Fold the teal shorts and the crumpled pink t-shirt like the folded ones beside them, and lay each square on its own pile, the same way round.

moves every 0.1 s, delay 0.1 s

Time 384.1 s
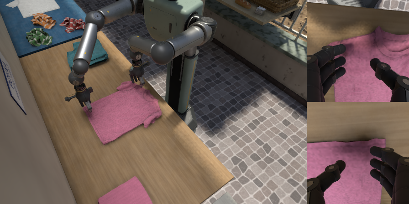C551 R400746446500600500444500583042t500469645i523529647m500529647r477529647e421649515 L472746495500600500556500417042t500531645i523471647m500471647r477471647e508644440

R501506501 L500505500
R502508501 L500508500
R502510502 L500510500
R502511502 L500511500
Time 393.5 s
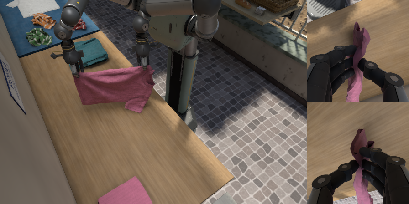C551 R399687454501599488487512598001t500493643i523511647m500511645r477511647e416611537 L485687466502599488514488402001t500507643i523488647m500489646r477489646e550592447

R497481524498514500500e493490525 L497481481497514500500
R498484522498514500500e493493524 L497484480497514500500
R500487521498514500500e495492522 L496486480497514500500
R501488519498513500500e497491522 L495489481497513500500
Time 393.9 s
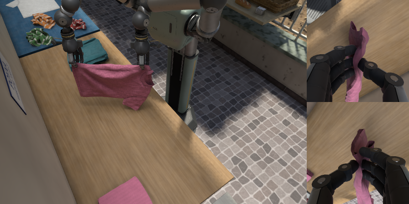C551 R398679464498599485507515599000t500493643i523511647m500511645r477511647e413606550 L483679458499599485493485401001t500507643i523488647m500489646r477489646e555589450

R503491517498512500500e497494520 L495491482497512501500
R503493516498512500500e496497518 L495493481497512501500
R504494513498511501500 L495494481497511501500
R504493512497511501500 L494495481497511501500
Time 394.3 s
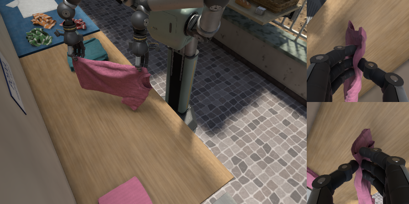C551 R398675472495598482526519595000t500493643i523511647m500511645r477511647e411603560 L481675449495598481474481405001t500507643i523488647m500489646r477489646e557588450

R505495511497510501500 L493495482497511501500
R505495509497510501500e501496511 L493495482497510501500
R506495508497510501500e505492510 L493495482497510502500e501505494
R507496507498509502500 L494496482497509502500e501506493
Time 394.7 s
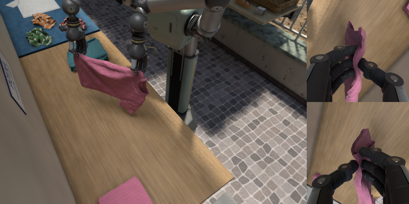C551 R399673476490597478540524588000t500493643i523511647m500511645r477511647e410602567 L477673440491597479460477411001t500507643i523488647m500489646r477489646e558588450

R507497506498508502500 L494497484497508502500
R506497505497508502500 L493497484497508502500
R505497505497508502500 L493498486497508502500
R506498505498508501500 L494498486497508502500
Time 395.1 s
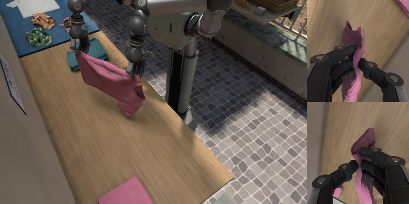C551 R401672478485596476551529581000t500493643i523511647m500511645r477511647e410600571 L474672432485596476449472419001t500507643i523488647m500489646r477489646e559590447

R507498503498507501500 L495498487497507502500
R506498502498506502500 L495498488498506502500
R506499503498506502500 L495499489498505502500
R505499503498505501500 L495500491498505502500
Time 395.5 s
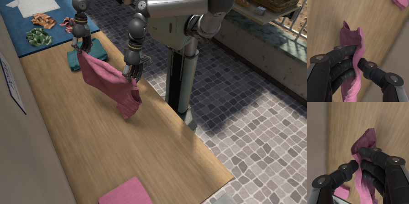C551 R403671479480595475558532574000t500493643i523511647m500511645r477511647e411600572 L471671426480595475442468426001t500507643i523488647m500489646r477489646e560592446

R503499502 L498499495
R502499501500501500500 L500499499
hold
hold
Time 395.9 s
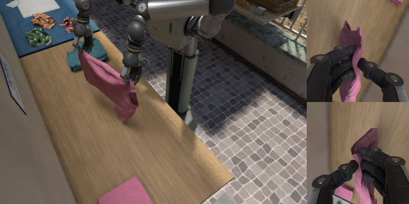C551 R404671480478594474562534571000t500493643i523511647m500511645r477511647e411600572 L469671423477594474439466429001t500507643i523488647m500489646r477489646e560592445

hold
hold
hold
hold
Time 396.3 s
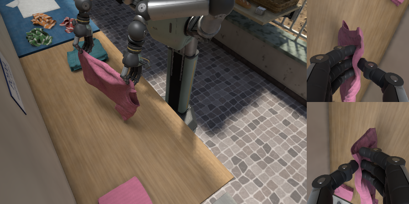C551 R404671480478594474562534571000t500493643i523511647m500511645r477511647e411600572 L469671423477594474439466429001t500507643i523488647m500489646r477489646e560592445

hold
hold
hold
hold
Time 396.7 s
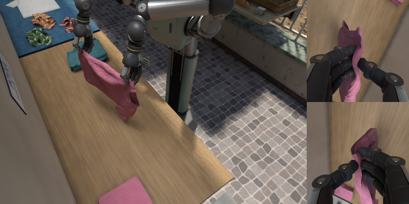C551 R404671480478594474562534571000t500493643i523511647m500511645r477511647e411600572 L469671423477594474439466429001t500507643i523488647m500489646r477489646e560592445

hold
hold
hold
hold
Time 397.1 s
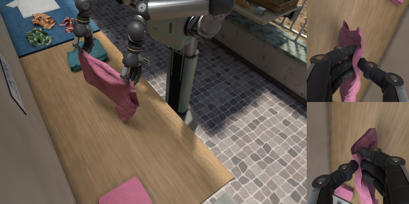C551 R404671480478594474562534571000t500493643i523511647m500511645r477511647e411600572 L469671423477594474439466429001t500507643i523488647m500489646r477489646e560592445

hold
hold
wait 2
B496504494
B487513479
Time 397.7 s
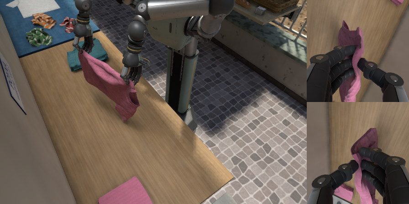C551 R404671480478594474562534571000t500493643i523511647m500511645r477511647e411600572 L469671423477594474439466429001t500507643i523488647m500489646r477489646e560592445

B476525462
B468535448
B464540442
B464540442
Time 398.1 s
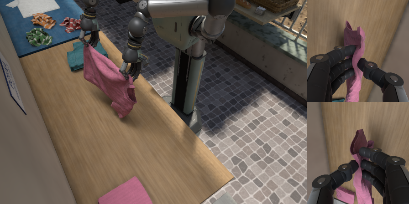C551 R414671500474594478572534561000t500493643i523511647m500511645r477511647e434599590 L470671435474594477429465439001t500507643i523488647m500489646r477489646e563592442

B468534449
B477525462
B487514478
R495502501
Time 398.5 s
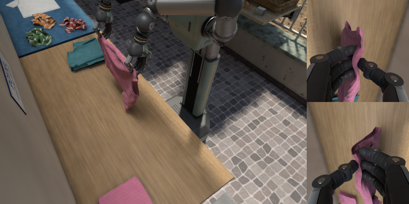C551 R425671514471594481578534552000t500493643i523511647m500511645r477511647e452600600 L473671442471594481423465447001t500507643i523488647m500489646r477489646e564593440

hold
hold
hold
hold
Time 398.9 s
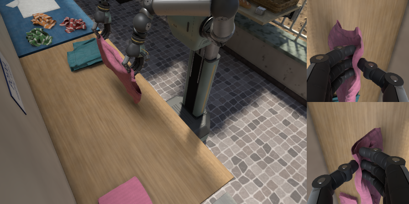C551 R422672514472594481578534552000t500493643i523511647m500511645r477511647e454600601 L470672443472594481422466447001t500507643i523488647m500489646r477489646e564593440

hold
hold
hold
hold
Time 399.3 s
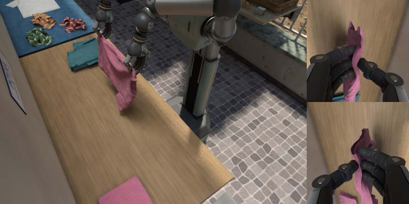C551 R424671514472594481578534552000t500493643i523511647m500511645r477511647e454600602 L472671443471594481422465447001t500507643i523488647m500489646r477489646e564592440

hold
hold
R498497497499500501500 L498497497
R492496492499500502500 L492496492499500501500
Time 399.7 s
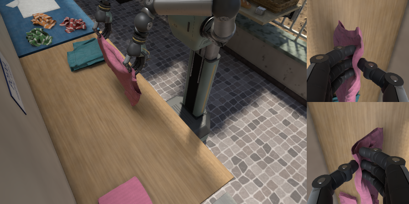C551 R423671514472594481578534552000t500493643i523511647m500511645r477511647e454600602 L471671443471594481422466447001t500507643i523488647m500489646r477489646e564592440

R487496488499500502500 L487496488499500502500
R484496486499500502500 L485495486498500502500
R483495485498500503500 L484495485498500503500
R482495485498500503500 L482495484498500503500
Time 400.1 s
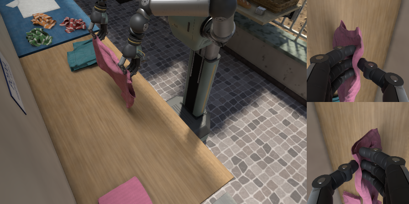C551 R416669508469593479577538551000t500493643i523511647m500511645r477511647e453600596 L464669436469593479423462448001t500507643i523488647m500489646r477489646e560593440

R480495484498500503500 L480495483498500503500
R478496482498499503500 L479496482498500503500e484511497
R476497481498500503500 L478498481498500504500e483513496
R476498480498500504500 L476498480498500504500
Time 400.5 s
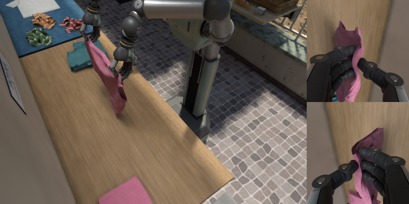C551 R407668501466591477575542551000t500493643i523511647m500511645r477511647e453601591 L456668429465591477425458449001t500507643i523488647m500489646r477489646e556596440

R476498481498500504500 L475497480498500503500
R475498482497500503500e499504477 L476498481497500503500
R474498483497500503500 L475498483497500503500e477514501
R475499483498500503500 L475499483498500503500e476517500
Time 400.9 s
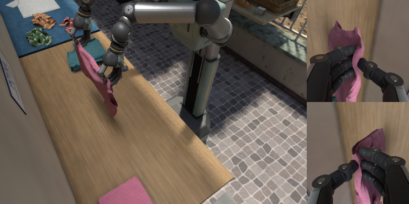C551 R396667492462589474573546550000t500493643i523511647m500511645r477511647e452602581 L444667420462589474427454450001t500507643i523488647m500489646r477489646e548599441

R476502484498500503500 L476502483498500503500
R477504484498500503500 L477504484498500503500
R478505486 L478505486
R480507488499500502500 L481507488499500502500
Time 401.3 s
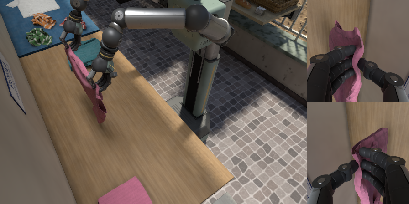C551 R385669484459587472572550548000t500493643i523511647m500511645r477511647e452606572 L433669412459587472428450451001t500507643i523488647m500489645r477489646e539605442

R483508489499500503500 L483507489e480520503
R485508490 L485508490498500502500
R487507492499500501500e496519482 L487507491
R490506494499500501500e496518485 L490506494
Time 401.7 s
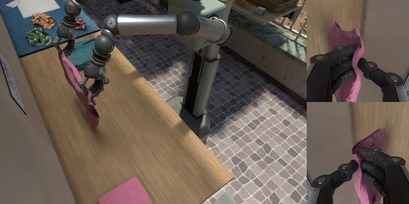C551 R377673479457585471571552548000t500493643i523511647m500511645r477511647e451611564 L425673407457585470429448452001t500507643i523488647m500489645r477489646e531612443

R497507499 L498507499500500501500
R505508503499500501500 L505509503
R509509506 L509509505
R510510507 L510510506
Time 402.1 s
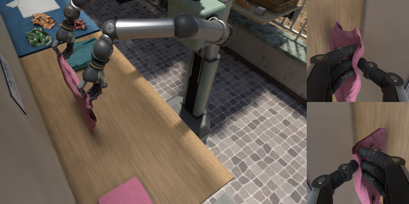C551 R376677478456585470570553548000t500493643i523511647m500511645r477511647e449615563 L424677406457585470430447452001t500507643i523488647m500489645r477489646e530614443

R510512506 L510512507
R510514507 L511514507
R512515507 L512515507
R513515509 L513515508
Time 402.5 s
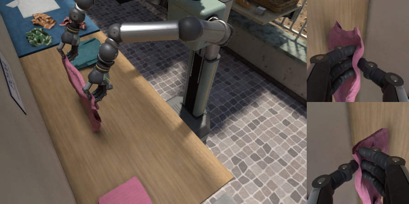C551 R379682481456585470570553547000t500493643i523511647m500511645r477511647e447616569 L428682409456585470430447452001t500507643i523488647m500489645r477489646e534615438

R515515510 L515514509
R516515510 L516515511
R517515511 L517516511
R518516512 L518516511
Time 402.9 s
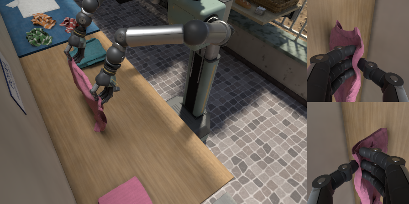C551 R385689485456585470570553547000t500493643i523511647m500511645r477511647e444617575 L434689413456585470430447452001t500507643i523488647m500489645r477489646e539616434

R519517512 L519516512
R519517513 L520517513
R519517514 L520518513
R520518513 L520518513
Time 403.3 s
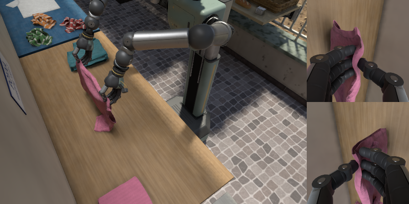C551 R394698491456585470570553547000t500493643i523511647m500511645r477511647e441619583 L443698419456585470430447452001t500507643i523488647m500489645r477489646e545618428

R520519513 L520518513
R520518513e498504507 L520519513e506504494
R520518514 L520519513
R521519514 L521519514
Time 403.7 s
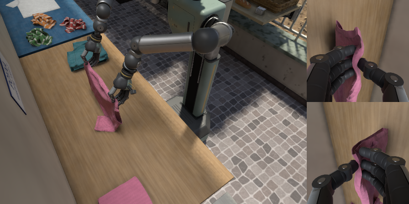C551 R402707496456584470570553547000t500493643i523511647m500511645r477511647e440621588 L451707424456585470430447452001t500507643i523488647m500489645r477489646e549619425

R521519513 L521519514500500501500
R521520513 L521520514
R521520514499500501500 L520519513
R521520514 L520519513499501501500
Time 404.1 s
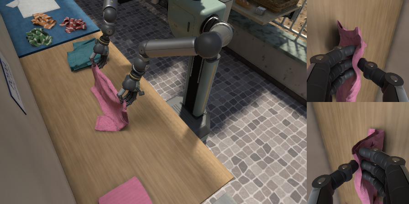C551 R410715501456584470570554547000t500493643i523511647m500511645r477511647e439623591 L459714429455584470430446452001t500507643i523488647m500489645r477489646e551622423

R519519513 L520519513e501506497
R519519513500500501500e498506500 L521519513499500501500
R519518512499500502500 L519518513
R519517512 L519518512499500501500e500517493
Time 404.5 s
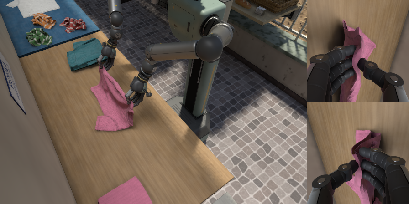C551 R418723507454583469569556547000t500493643i523511647m500511645r477511647e438627593 L467723435454583469431444454001t500507643i523488647m500489645r477489646e552625421

R519517512499500501500 L518518512499500502500e501522491
R518517511499500502500e495516501 L518517511499500502500e500519494
R517516511499501502500e494521502 L516516511499500502500
R516516511e495518501 L516515511
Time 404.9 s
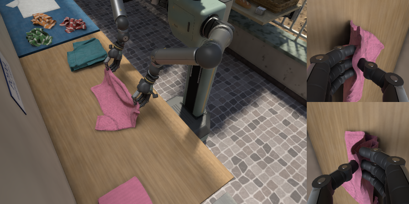C551 R426732512452581468567558546000t500493643i523511647m500511645r477511647e436634594 L475732440452581467433442455001t500507643i523488647m500489645r477489646e553633418

R515514510499500501500 L515514511499500501500
R514513510499500502500 L515513510499500502500e497517497
R514512509499500502500 L514513509499500502500e499523495
R513512508499500502500e497517501 L513512508m500515492e499519496
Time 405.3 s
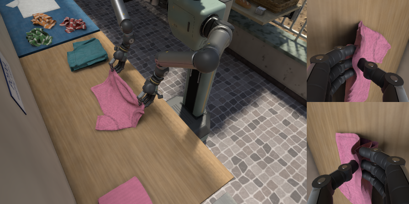C551 R431737516450580466566560545000t500493643i523511647m500511645r477511647e435637594 L480737444450580466434440455001t500507643i523488647m500489645r477489646e552637417

R512511508e496523504 L512510507499500501500
R511510508499500501500m500485493 L511509507499500502500
R510508507499500501500 L510508508m500516492
R508506506499500501500 L508507506499500501500
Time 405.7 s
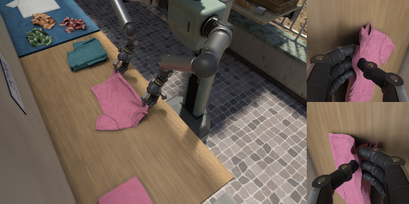C551 R436743519449578465565562544000t500493643i523511647m500511645r477511647e433645594 L485743447448578465435438456001t500507643i523488647m500489645r477489646e551644416

R506503503 L506504504
R503501501
hold
hold
hold
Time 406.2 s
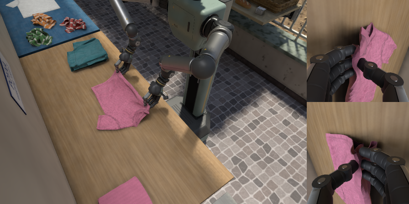C551 R438744520448578465565562544000t500493643i523511647m500511645r477511647e433646594 L486744448448578465435437457001t500507643i523488647m500489645r477489646e549645417

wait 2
R502501502500500501500 L502501501
R504503503 L504504503
R507505504 L506506504
R508506504 L507506505500500501500e500511498
R508507505499500501500 L508507506e502516497
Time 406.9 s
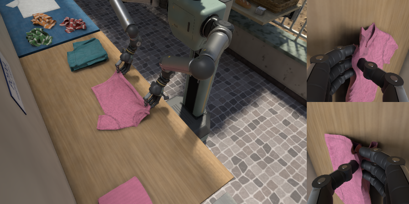C551 R439746521448578465564563544000t500493643i523511647m500511645r477511647e433648593 L487746449448578465435437457001t500507643i523488647m500489645r477489646e549646417

R508508505e499514503 L509507506e501516498
R509508506e499520505 L510508506499500501500e498513499
R510508507499500501500 L510508507e495511502
R511508507 L510508508499500501500
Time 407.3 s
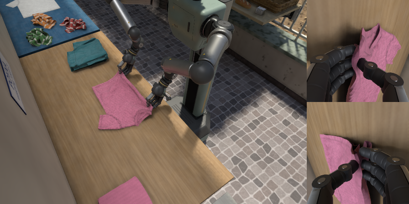C551 R442749523447577464564564543000t500493643i523511647m500511645r477511647e433653593 L491749451447577464436436457001t500507643i523488647m500489645r477489646e549652416

R511509507500500501500 L511509507
R511509507500500501500 L511509507499500501500
R511507507 L511507507
R511506507 L510506508e487506508
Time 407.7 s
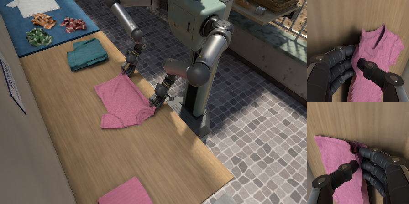C551 R447754526446576463563565543000t500493643i523511647m500511645r477511647e433659591 L496754454446576463437435458001t500507643i523488647m500489645r477489646e544658418

R511505507500500501500 L510505508e485503509
R510504507 L510503507e486504508
R510503506 L510503506e488506507
R509501504e501504486 L508502505e487504508
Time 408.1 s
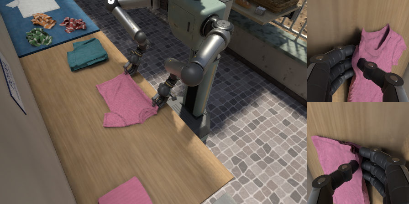C551 R450756529446576463562566543000t500493643i523511647m500511645r477511647e433662588 L499756457446576463437435458001t500507643i523488647m500489645r477489646e540660421

R507500503e501500486 L507501504e487501509
R504500502e501499491 L504500503e491500506
Re500499497 Le497499501
hold
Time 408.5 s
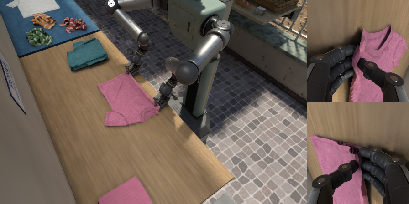C551 R453757530446576463562566543000t500493643i523511647m500511645r477511647e434663583 L501757458446576463437434458001t500507643i523488647m500489645r477489646e535660425

hold
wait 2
L502499502
R503499501
L502499502
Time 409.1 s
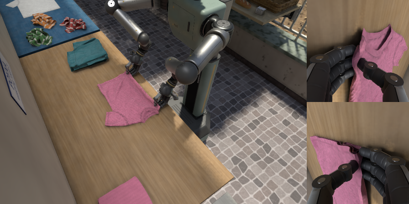C551 R453757530446576463562566543000t500493643i523511647m500511645r477511647e434663582 L501757458446576463437435458001t500507643i523488647m500489645r477489646e535660425

hold
hold
hold
R502497500t500502499m500497500e500496495 L502498502t500498499m500504499e496497502
R502496500t500489503i500504500m500505502r500504500e499493493 L502496502t500512503i500496500m500495502r500496500e493493504
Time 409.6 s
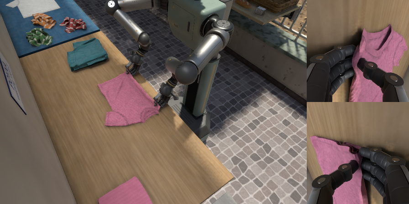C551 R453757530446576463562566543000t500493643i523511647m500511645r477511647e434664582 L501757458446576463437435458001t500507643i523488647m500489645r477489646e534661425

Rt500483503i500507500m500509502r500507500e500494495 Lt500518503i500493500m500491502r500493500e495494503
Rt500479502i500509500m500513501r500509500 Lt500521502i500491499m500487501r500491500
Rt500489501m500508500 L501499501t500511500m500493500
Rt500497500m500503500 Lt500503500i500496500
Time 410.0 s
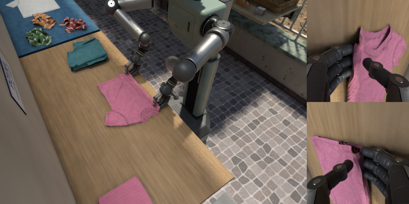C551 R453756530446576463562566543026t500477645i523518647m500520647r477518647e434662579 L502756458446576463437435458026t500523645i523481646m500479647r477482646e532659426

R505498502501500498500e500493500 L504499503501500499500t500498500m500501500e502493499
R508498504502500497500m500499500e500490498 L507499505502500497500e500490500
R509498505502500496500e500490502 L509498506503500496500e502489497
R509498506503500496500e499493506 L509498507503500496500e506493495
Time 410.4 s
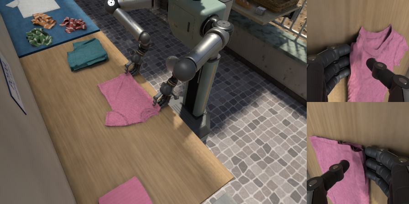C551 R454756531448577464564563544028t500476646i523521647m500522647r477521647e434660579 L503756459447577464436436457027t500524645i523479647m500479647r477479646e532656426

R509498506504500495500 L508498506503499495500
R509497504504500494500 L508497506504500494500
R508496504504501493500 L507496506504500493500
R507493503504500493500 L506494505505500493500e520494486
